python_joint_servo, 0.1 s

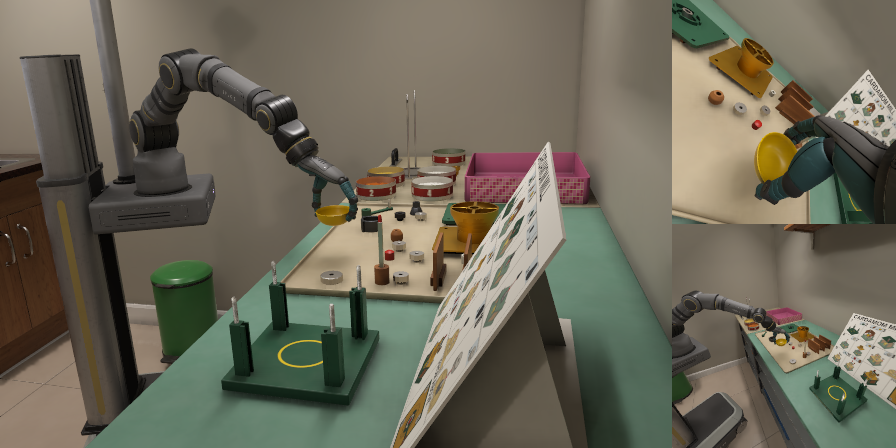R joints 60 50 11 63 3 32 -19, 459 -477 902, 1 0 -100, 78 -63 1, 61, tips 13 3 105, 20 77 105, 5 76 105. Torso joints 508. Base. Camera 349 -1549 1203, 10 95 -29, 99 -12 -6
arm.servo_j([1.051, 0.870, 0.199, 1.095, 0.049, 0.557, -0.324])
arm.gripper.move(0.061)
arm.move_thumb(0.013, 0.003, 0.105)
arm.move_index(0.020, 0.077, 0.105)
arm.move_middle(0.005, 0.076, 0.105)
torso.move(0.508)
base.move(0.000, 0.000, 0.000)

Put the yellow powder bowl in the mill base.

arm.servo_j([1.043, 0.791, 0.200, 1.076, 0.049, 0.664, -0.313])
arm.gripper.move(0.046)
arm.move_thumb(0.013, 0.014, 0.105)
arm.move_index(0.020, 0.073, 0.106)
arm.move_middle(0.005, 0.069, 0.104)
